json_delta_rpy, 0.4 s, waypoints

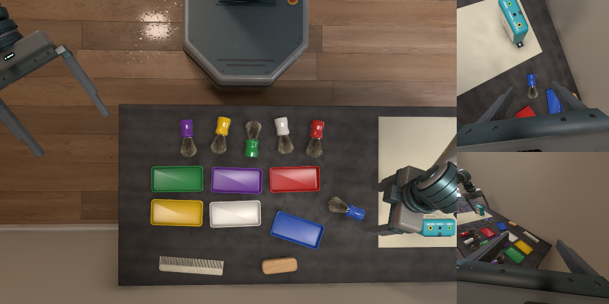R 542 -404 316, 80 49 -34, 54 -84 5, 128. L 721 256 131, 30 -5 -95, 90 -31 30, 100. Camera 584 -141 986, 0 4 -100, 0 100 4

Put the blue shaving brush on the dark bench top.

{"right": {"position": {"x": 0.5, "y": -0.1, "z": -0.2}, "rotation": {"roll": -0.1, "pitch": -0.1, "yaw": 0.0}}, "left": {"position": {"x": -1.9, "y": 0.3, "z": 8.1}, "rotation": {"roll": -0.1, "pitch": 0.2, "yaw": -0.1}}}
